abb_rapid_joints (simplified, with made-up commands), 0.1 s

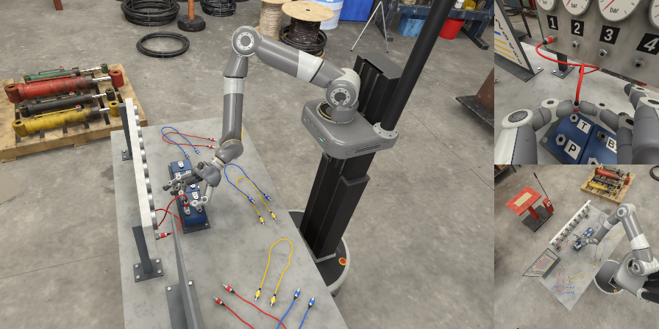R joints 40 69 29 117 -24 -49 76, 669 29 968, 77 39 -51, 44 -90 -1, 7, tips 0 -17 158, 30 93 177, 0 14 162, -30 94 177. Torso joints 969. Base. Camera 835 868 1989, -32 -65 -69, -93 37 8
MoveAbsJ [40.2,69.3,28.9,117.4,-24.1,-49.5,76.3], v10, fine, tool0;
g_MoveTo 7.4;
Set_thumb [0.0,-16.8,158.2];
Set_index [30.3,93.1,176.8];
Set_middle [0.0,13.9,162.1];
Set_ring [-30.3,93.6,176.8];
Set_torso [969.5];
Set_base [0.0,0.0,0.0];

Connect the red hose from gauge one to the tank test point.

MoveAbsJ [38.6,68.4,28.0,117.4,-22.5,-48.4,74.9], v80, fine, tool0;
g_MoveTo 0.0;
Set_thumb [0.0,-6.8,151.4];
Set_index [30.3,92.8,176.9];
Set_middle [0.0,-2.2,152.9];
Set_ring [-30.3,93.0,176.9];
Set_base [0.2,0.0,0.0];
